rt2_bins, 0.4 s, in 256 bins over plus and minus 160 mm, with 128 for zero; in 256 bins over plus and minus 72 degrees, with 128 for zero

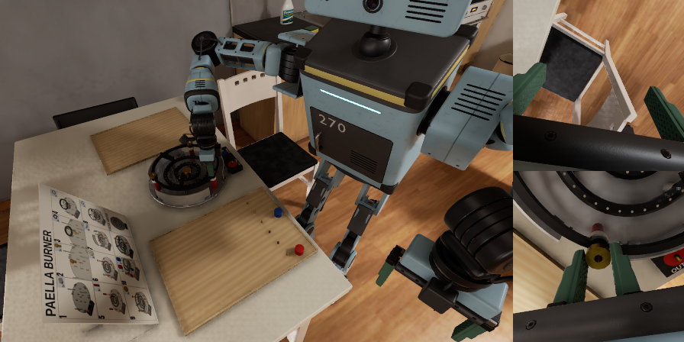R 349 -375 105, 0 -1 -100, -69 -72 1, 26. L 466 336 354, 0 0 -100, 0 100 0, 110. Base. Camera 762 269 815, -51 -50 -70, -69 72 -1

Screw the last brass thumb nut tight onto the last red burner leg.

0 128 128 122 128 128 128 252 128 128 128 128 128 128 0 128 128 128
